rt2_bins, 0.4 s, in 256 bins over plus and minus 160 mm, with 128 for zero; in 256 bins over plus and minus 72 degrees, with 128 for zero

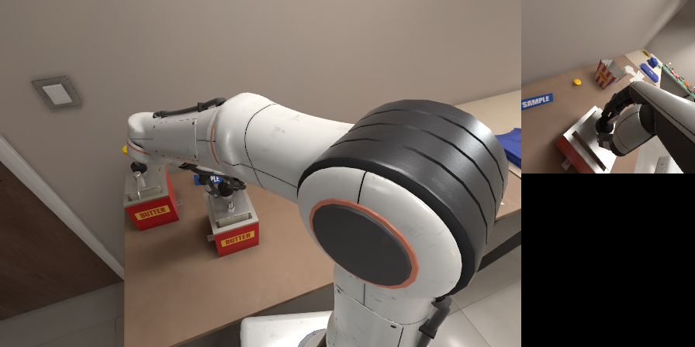R 487 217 1013, 1 0 -100, 53 -85 0, 36, tips 21 38 176, 34 95 178, 9 94 178, -14 58 83, -30 58 75. Base. Head -4 47. Camera 20 152 1565, 68 -5 -73, -7 -100 0

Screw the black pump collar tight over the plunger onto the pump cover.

0 129 128 128 129 128 48 216 128 128 128 128 128 128 128 128 128 127 129 126 128 129 126 128 128 128 128 128
